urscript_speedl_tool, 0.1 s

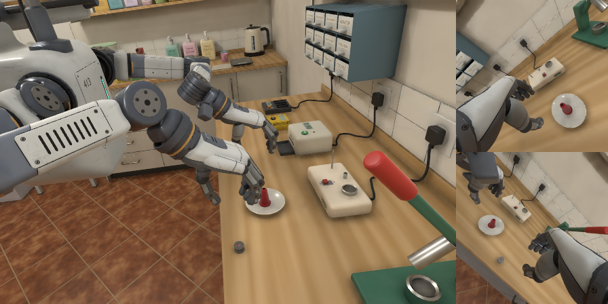R -35 310 386, 1 100 0, 97 -1 26, 36, tips 16 23 123, 21 73 125, 4 76 125, -12 77 122, -27 79 109. L 31 357 608, 13 99 1, -99 13 -7, 55, tips 15 -12 124, 21 -82 125, 4 -82 125, -13 -82 122, -27 -84 109. Camera 493, -6 50 87, 99 12 0

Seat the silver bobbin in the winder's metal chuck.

speedl(in_tool([0.080, 0.016, 0.205, -0.02, 0.01, -0.38]), a=5) # right
rq_move(137) # right
set_thumb([0.000, 0.000, 0.000]) # right
set_index([0.000, 0.000, 0.000]) # right
set_middle([0.000, 0.000, 0.000]) # right
set_ring([0.000, 0.000, 0.000]) # right
set_little([0.000, 0.000, 0.000]) # right
speedl(in_tool([-0.207, 0.004, -0.060, -0.15, 0.01, 0.00]), a=5) # left
rq_move(107) # left
set_thumb([0.000, 0.000, 0.000]) # left
set_index([0.000, 0.000, 0.000]) # left
set_middle([0.000, 0.000, 0.000]) # left
set_ring([0.000, 0.000, 0.000]) # left
set_little([0.000, 0.000, 0.000]) # left
